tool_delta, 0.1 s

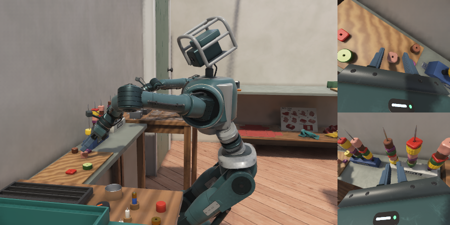R -254 314 1769, -84 50 -21, -24 1 97, 16. L -376 422 1269, -67 73 -14, -21 0 98, 50. Base. Camera 1264, 0 21 98, 100 0 0

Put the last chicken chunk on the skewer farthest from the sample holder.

R500500500 L490500511499500501497 B500500500
